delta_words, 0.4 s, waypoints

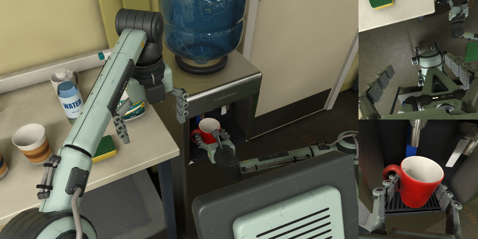R 84 841 765, -22 34 91, 97 0 23, 77. L -70 476 447, 0 100 0, 90 0 43, 116. Camera 1587, -2 71 71, 100 3 0

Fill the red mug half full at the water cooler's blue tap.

R left 3 away 6 tipaway 0 close 13 L right 0
